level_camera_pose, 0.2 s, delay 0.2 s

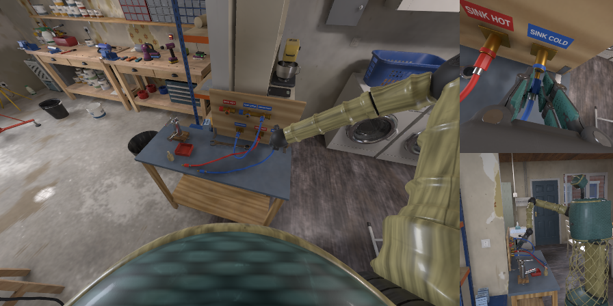R 274 657 659, 18 76 62, 96 0 -28, 19. Head 0 49. Camera 1623, 0 75 66, 100 0 0
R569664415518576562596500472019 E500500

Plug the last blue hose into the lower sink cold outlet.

R569664417518576562596500472000 E501500
